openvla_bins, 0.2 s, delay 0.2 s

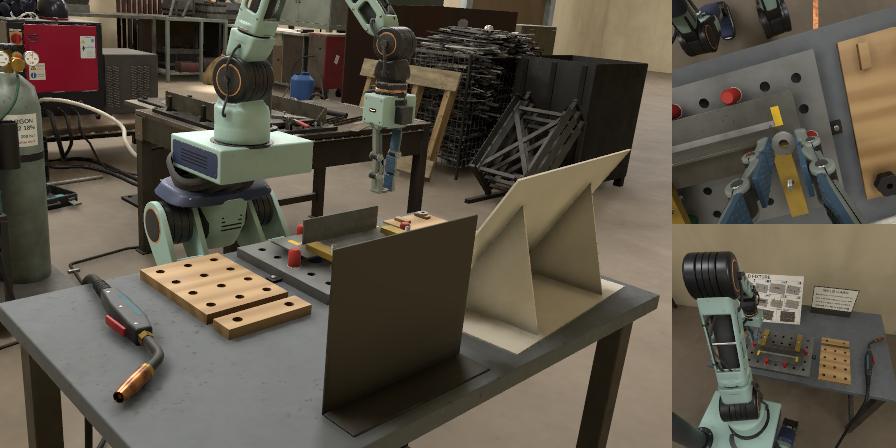R 99 -89 1440, -6 95 31, 74 -16 65, 25. Base. Camera 488, 7 -95 -31

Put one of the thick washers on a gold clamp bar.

112 137 96 128 128 128 1 128 128 128
